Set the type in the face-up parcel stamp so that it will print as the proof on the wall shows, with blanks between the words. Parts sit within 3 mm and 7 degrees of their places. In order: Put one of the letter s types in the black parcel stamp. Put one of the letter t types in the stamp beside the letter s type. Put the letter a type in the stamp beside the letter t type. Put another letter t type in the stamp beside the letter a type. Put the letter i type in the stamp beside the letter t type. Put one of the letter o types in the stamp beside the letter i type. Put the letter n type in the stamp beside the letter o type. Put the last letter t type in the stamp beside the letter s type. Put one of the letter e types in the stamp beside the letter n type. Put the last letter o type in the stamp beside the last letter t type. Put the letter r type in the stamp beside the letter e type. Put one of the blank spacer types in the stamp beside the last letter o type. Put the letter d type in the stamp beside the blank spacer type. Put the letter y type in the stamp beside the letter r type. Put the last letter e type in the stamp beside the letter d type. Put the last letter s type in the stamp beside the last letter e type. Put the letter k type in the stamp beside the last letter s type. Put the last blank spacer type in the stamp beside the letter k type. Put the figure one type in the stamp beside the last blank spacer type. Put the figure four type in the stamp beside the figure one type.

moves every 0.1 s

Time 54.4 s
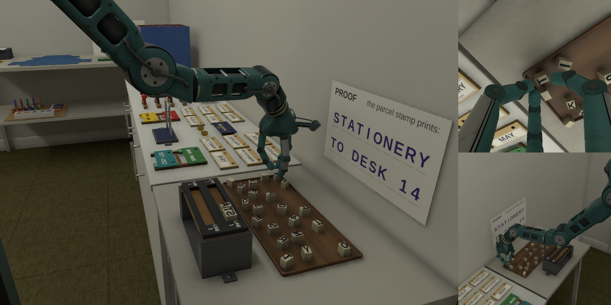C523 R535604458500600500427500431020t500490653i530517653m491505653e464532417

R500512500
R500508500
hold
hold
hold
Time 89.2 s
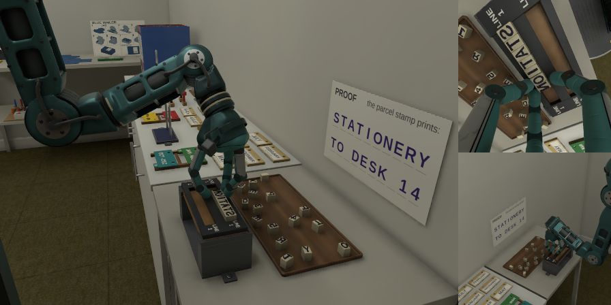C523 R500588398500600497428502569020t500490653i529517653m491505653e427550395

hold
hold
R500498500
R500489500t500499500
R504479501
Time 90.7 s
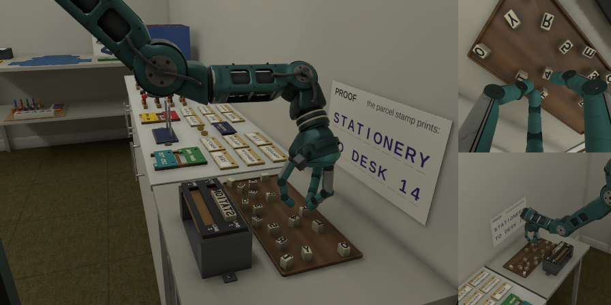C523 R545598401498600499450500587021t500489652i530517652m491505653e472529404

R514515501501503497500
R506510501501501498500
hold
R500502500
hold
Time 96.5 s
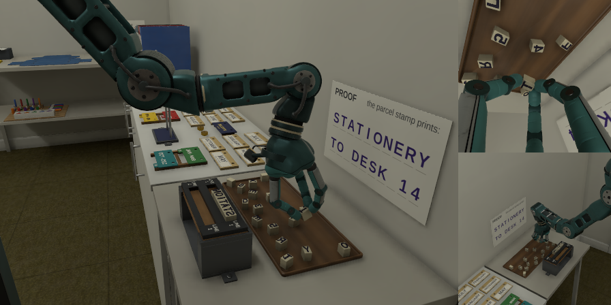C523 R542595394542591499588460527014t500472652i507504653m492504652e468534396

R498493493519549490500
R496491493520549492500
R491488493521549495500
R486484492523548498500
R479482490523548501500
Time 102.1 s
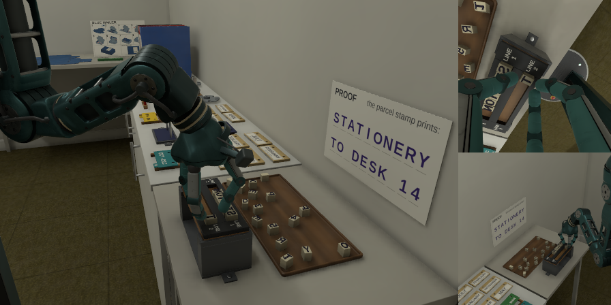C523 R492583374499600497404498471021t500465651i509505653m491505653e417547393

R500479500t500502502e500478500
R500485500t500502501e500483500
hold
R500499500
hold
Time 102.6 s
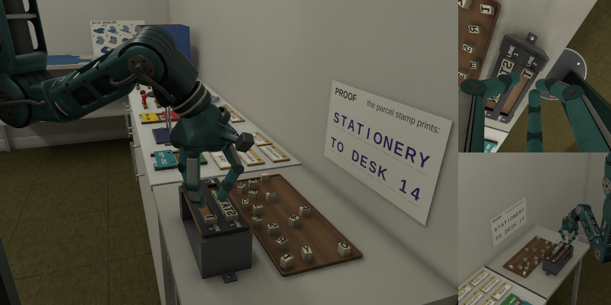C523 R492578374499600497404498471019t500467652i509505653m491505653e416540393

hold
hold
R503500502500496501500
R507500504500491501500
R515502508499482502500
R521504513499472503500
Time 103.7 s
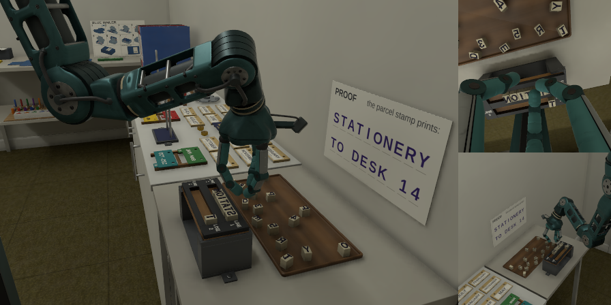C523 R512581388496600494466493406019t500467652i509505653m491505653e444536387

R522523522503449501500
R515530521504450501500
R510533519504453500500
R506531515504463499500
R503526510503474499500
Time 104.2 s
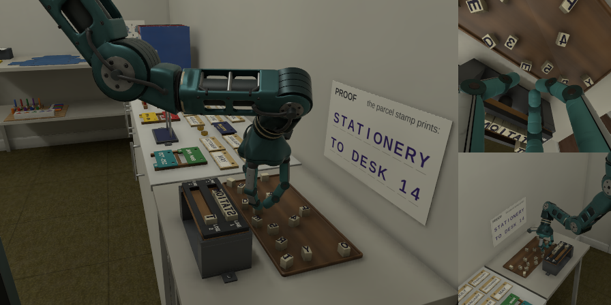C523 R520596398499600498546499411019t500467652i509505653m491505653e463527389

R501519505502485499500
R500512502
R500506500
R500502500500500500500
hold
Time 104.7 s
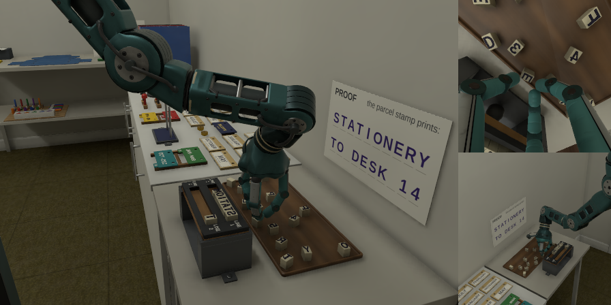C523 R520602400499600500558500419019t500467652i509505653m491505653e467524389

hold
R500505501500499499500
R500511502500498499500
R500513502
R501512501
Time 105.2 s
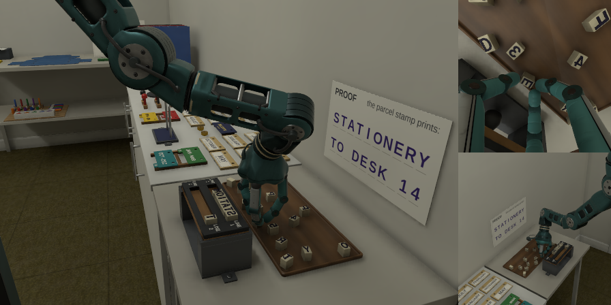C523 R520606400500600500560500420019t500467652i509505653m491505653e469523389

R500508500
hold
hold
hold
Rt500506500i498499500m502499500
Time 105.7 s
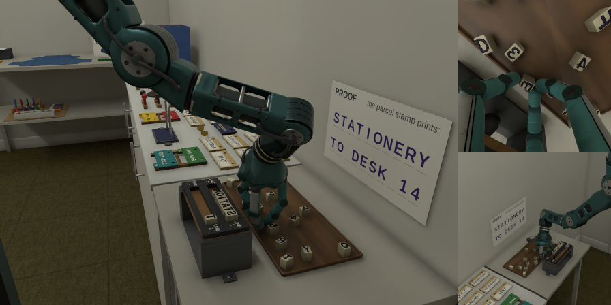C523 R520607400500600500559500420019t500467652i509505653m491505653e470523389

hold
Rt500504500
Rt500504500i498499499m502499499
Rt500506499i497498498m503498499
Rt500508498m504498498
Rt500509497i496498497
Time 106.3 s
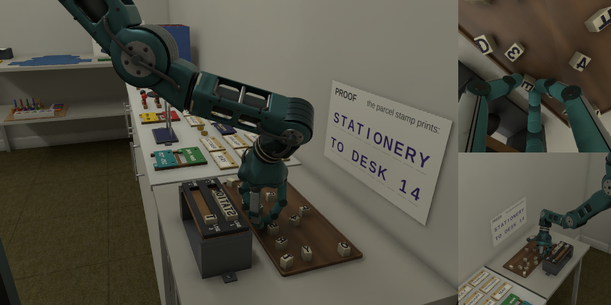C523 R520607400500600500559500420014t500472653i508505653m492505653e470523389

Rt500510497i495497497m505497497
Rt500509497m506497497
hold
hold
R500497500
R500492500
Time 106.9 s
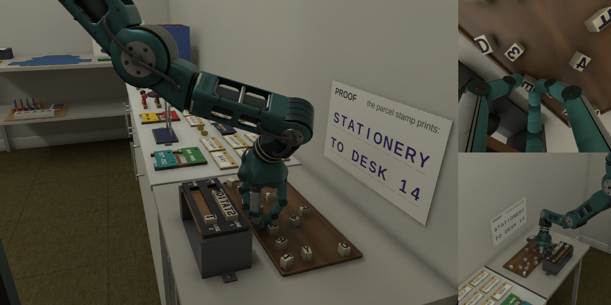C523 R520607400500600500559500420014t500472653i508505652m492504653e470523389

R500484500500502500500
R499477501500506500500
R495470501499516501500
R492466502498527502500
R488467502497537501500
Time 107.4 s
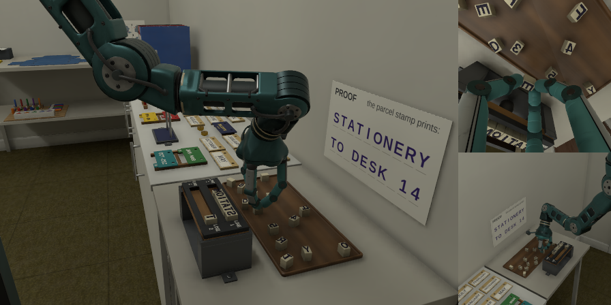C523 R518594401499600498541499409014t500472653i508505652m492504653e461529390

R484470502497543500500
R480470501498544498500
R477469501500544496500
R474470502503546495500
R471472503506548494500
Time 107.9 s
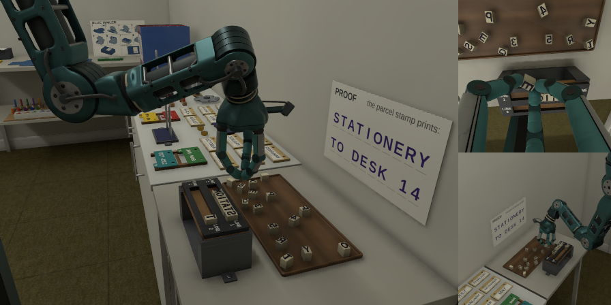C523 R508578401501600497465498406014t500472653i508505652m492504653e438538391

R470476503508549492500
R471480503509547491500
R474483501510541491500
R479485500509533492500
R485488499506523494500
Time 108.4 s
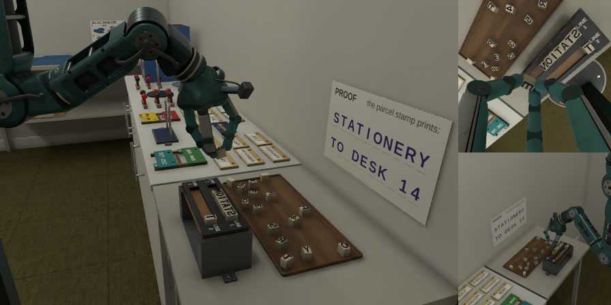C523 R495567403518598507412519457014t500472653i508505652m492504653e408540392

R491491499504514497500
R497496499502507499500
R500499499
hold
hold
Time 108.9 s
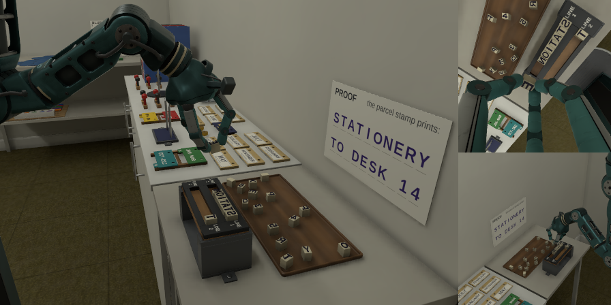C523 R492565402521597508407523470014t500472653i508505652m492504653e403539392

R500502500
R500508500e499508500
R500517500e499517500
R500524500e498522500
R500527500e497521500
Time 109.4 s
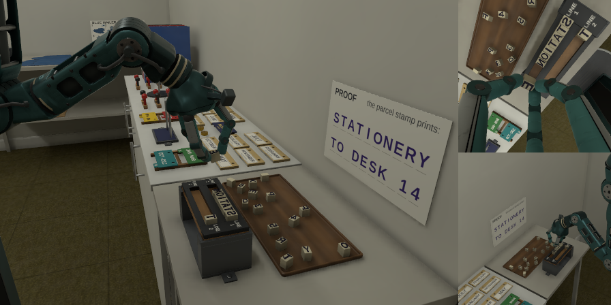C523 R492571402521597508407523470014t500472653i508505652m492504653e403545392

R500523500e498521500
R500521500e499521500
R500520500e499521500
R500520500e499521500
R500515500e502521500
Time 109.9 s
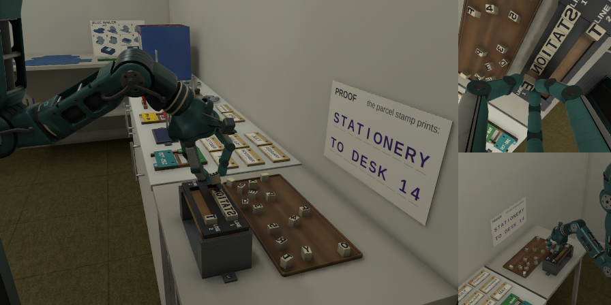C523 R492583402521597508407523470014t500472653i508505652m492504653e402555392

R500507500e503515500
hold
hold
hold
hold
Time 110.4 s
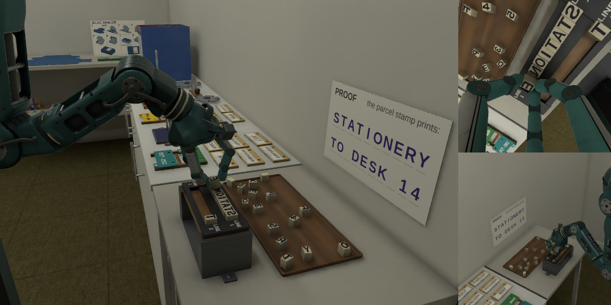C523 R492585402521597508407523470014t500472653i508505652m492504653e403559392

R500504501
R501507501
R500506500
R499504500
R499502499499500502500
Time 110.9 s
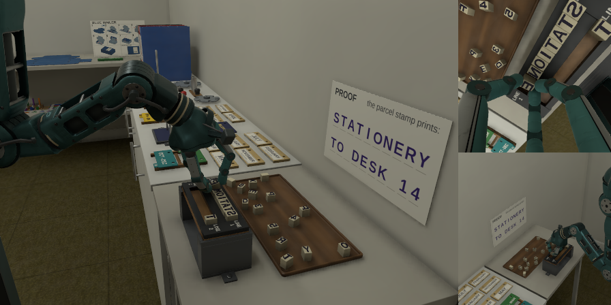C523 R492587402521597508407523470014t500472653i508505652m492504653e402559392

R499501499498500505500
R503500500496500512500
R506500501494500517500
R506500499496500514500
R504501498
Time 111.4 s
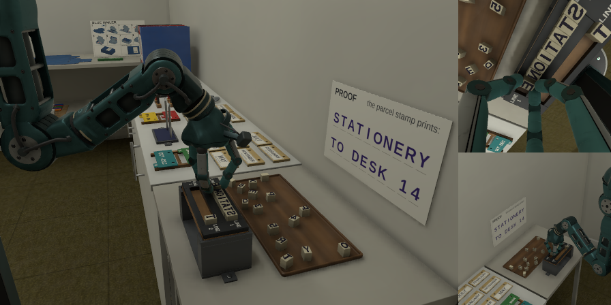C523 R493587402501600502405502469014t500472653i508505652m492504653e416560392

R501503496
R500502496
R500502497
R501501499
hold
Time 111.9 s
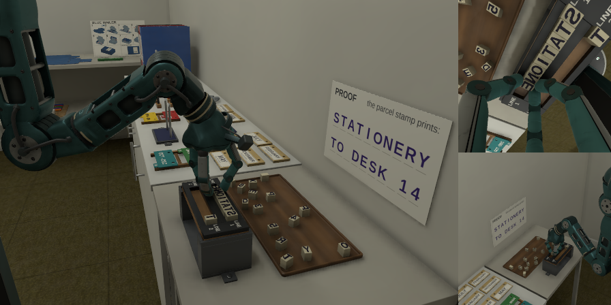C523 R494588401501600502405502469014t500472653i508505652m492504653e417560392

Rt500501499i499499500m504498498
hold
Rt500496499i501500500m497501500
Rt500496499i502501500
Rt500496499i503502500m497502500
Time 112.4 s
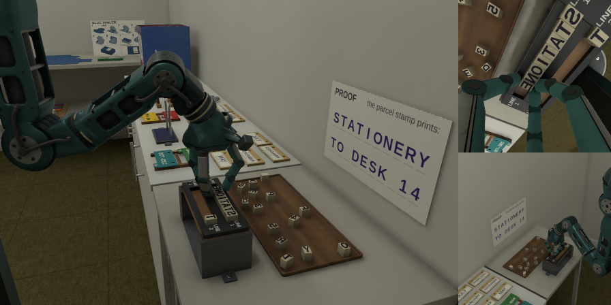C523 R494588401501600502405502469018t500468652i508505652m491505652e417560392

Rt500495500i503502500m499501500
Rt500497501
Rt500499501m501500500
Ri499500500m501499500
Rm502499500
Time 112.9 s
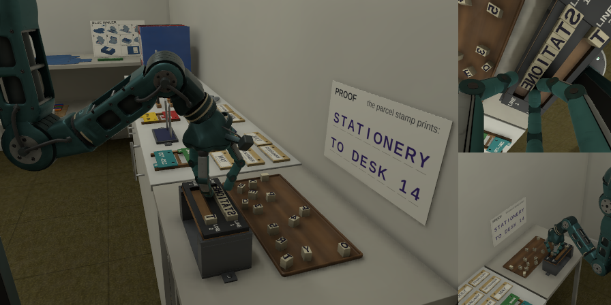C523 R494588401501600502405502469022t500465653i510506652m491505652e417560392

Ri498499500m502499500
Rm502499500
Rm502499500
hold
Rm501500500
R501496500m499500499
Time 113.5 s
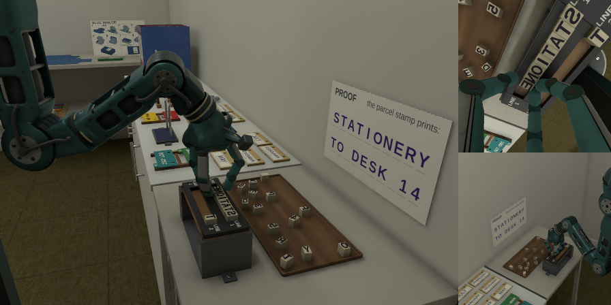C523 R494588401501600502405502469020t500465653i509505652m492504653e417560392

R502487500m498501499
R508479499499498500500
R519477496499496500500m499500501
R533483493499493500500
R546497490499490502500
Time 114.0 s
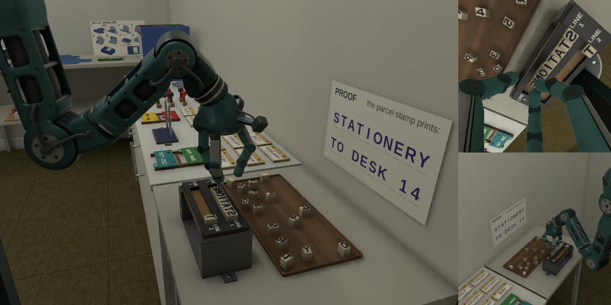C523 R501579399502600501407502464021t500465653i509505652m491505653e429559392

R555510488499488503500
R558521485500487503500
R556525484500487502500
R554524484500487501500
R551521485501488500500
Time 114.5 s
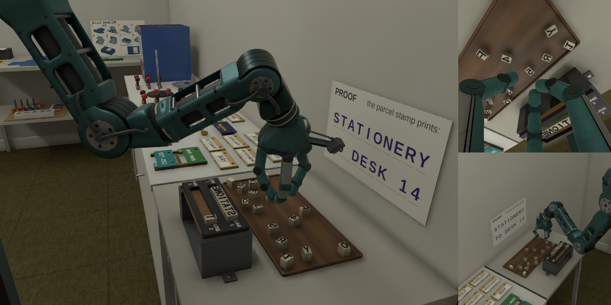C523 R527588393496600500416497446021t500465653i509505652m491505653e455551388

R547519486501489500500
R544518486500490499500
R541516486500490497500
R536514488500492496500
R527512491500494496500
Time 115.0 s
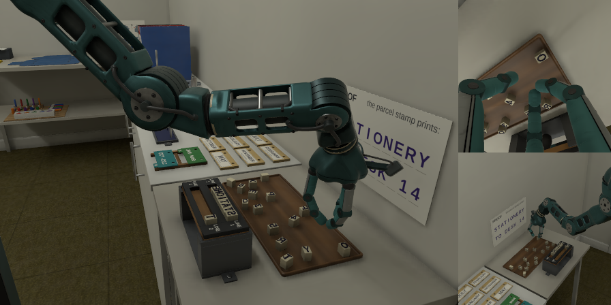C523 R550597385496600500428497431021t500465653i509505652m491505653e476537383

R517510494500496496500
R508509497
R503507499
hold
hold
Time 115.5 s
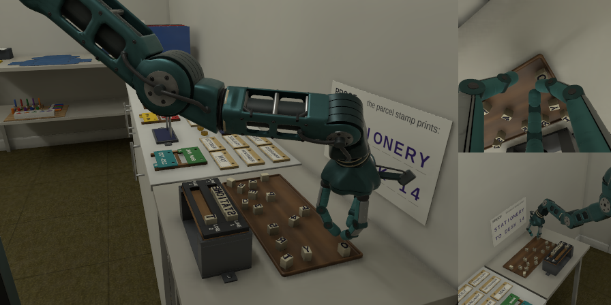C523 R557601383500600500431500427021t500465653i509505652m491505653e480532381

hold
Rt500508499i508505500
R500500500t500509503i507504500
Rt500509503i507504499
Rt500511501i508504499
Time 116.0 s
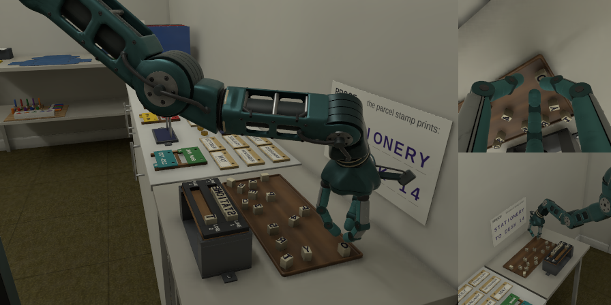C523 R557601383500600500431500427020t500474655i516509651m491505653e480532381

Rt500516498i509505500
Rt500513497i510506501
Rt500508498i510506501
hold
hold
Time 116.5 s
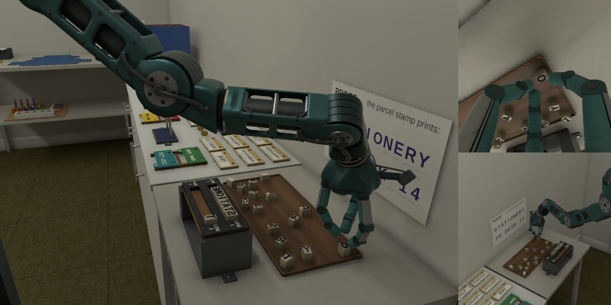C523 R557601383500600500431500427020t500490653i529517652m491505653e480532381

hold
R500506501
R500513501
R500515501
R500513500
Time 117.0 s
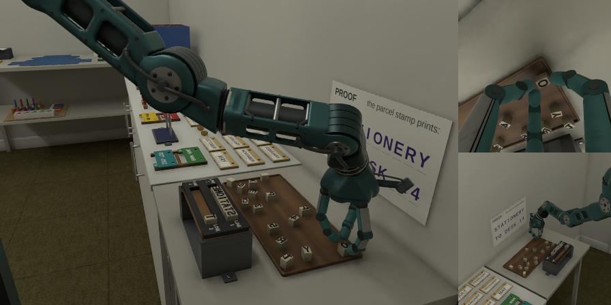C523 R557606383500600500431500427020t500490652i530517652m491505653e482530381

R500508500
R500503500
hold
hold
Rt500502500i497498501m502499500
hold
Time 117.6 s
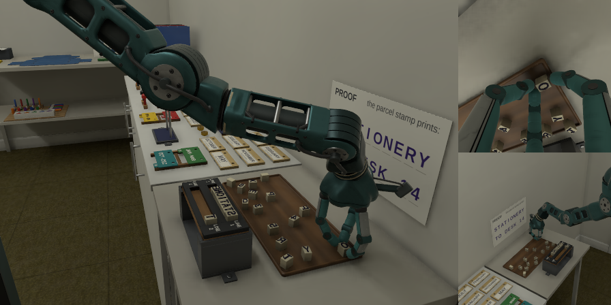C523 R557607383500600500431500427018t500491653i529517653m492505653e482529381

Ri496498501
Ri495497500
Ri495497499
Ri494496499
Ri493496498m501499499
Rt500501499m502499498
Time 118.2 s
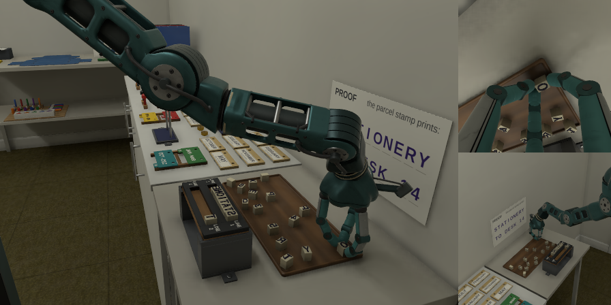C523 R557607383500600500431500427015t500491653i525514654m492505653e482530381

Rt500502499i493496498
hold
Rm503498498
Rt500502499
R500499500
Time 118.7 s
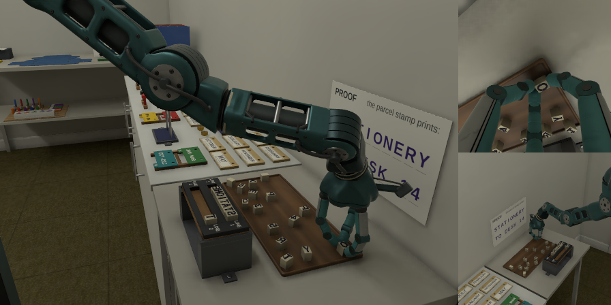C523 R557607383500600500431500427014t500491652i525514654m492505652e482530381

R500496500499500500500
R499492500499497499500
R498485500498488497500
R496481500495476495500
R495482500492463491500
